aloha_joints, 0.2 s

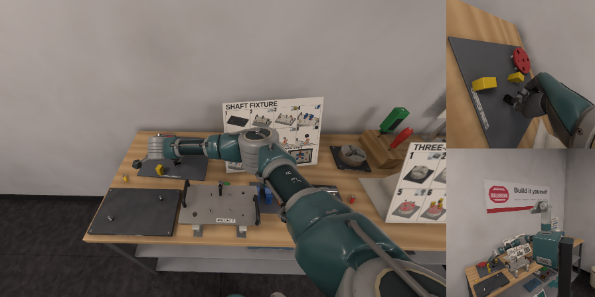R joints 71 12 -95 66 33 -69 58, 678 -15 55, 3 -34 -94, 100 9 0, 0, tips 15 35 124, 16 57 126, 7 44 68, -9 40 60, -21 40 55. Torso joints 825. Base. Head -20 47. Camera 130 -29 666, 64 -23 -73, -34 -94 0
[1.243, 0.208, -1.660, 1.145, 0.575, -1.203, 1.021, 0.00, 0.015, 0.035, 0.124, 0.016, 0.057, 0.126, 0.007, 0.044, 0.068, -0.009, 0.040, 0.060, -0.021, 0.040, 0.055, 0.825, 0.000, 0.000, 0.000, -0.348, 0.820]

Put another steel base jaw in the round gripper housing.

[1.272, 0.219, -1.654, 1.180, 0.597, -1.232, 1.013, 0.00, 0.017, 0.047, 0.121, 0.018, 0.045, 0.122, 0.007, 0.044, 0.065, -0.009, 0.040, 0.058, -0.021, 0.040, 0.054, 0.825, 0.000, 0.000, 0.000, -0.348, 0.820]
